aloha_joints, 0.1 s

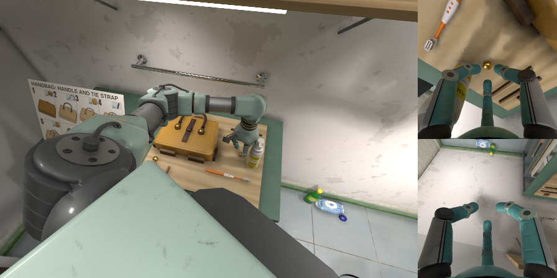R joints 75 65 -43 130 116 -115 6, 479 -300 424, 60 13 -79, -4 99 13, 38, tips 0 -27 147, 23 13 146, -23 13 146. L joints 54 40 -69 95 97 -107 4, 488 231 63, -1 0 -100, -17 99 1, 29, tips 0 23 147, 19 -11 146, -20 -11 147. Torso joints 419. Base. Head 42 53. Camera 81 48 695, 44 41 -80, 67 -74 0
[0.938, 0.691, -1.212, 1.653, 1.688, -1.871, 0.074, 0.20, 0.000, 0.023, 0.147, 0.019, -0.011, 0.146, -0.020, -0.011, 0.147, 1.308, 1.135, -0.754, 2.274, 2.018, -2.012, 0.113, 0.26, 0.000, -0.027, 0.147, 0.023, 0.013, 0.146, -0.023, 0.013, 0.146, 0.419, 0.000, 0.000, 0.000, 0.736, 0.924]

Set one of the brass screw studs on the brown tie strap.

[0.936, 0.680, -1.213, 1.645, 1.677, -1.867, 0.073, 0.21, 0.000, 0.023, 0.147, 0.020, -0.011, 0.146, -0.020, -0.012, 0.146, 1.308, 1.135, -0.754, 2.274, 2.018, -2.012, 0.112, 0.27, 0.000, -0.028, 0.147, 0.023, 0.013, 0.147, -0.023, 0.014, 0.147, 0.419, 0.000, 0.000, 0.000, 0.734, 0.924]
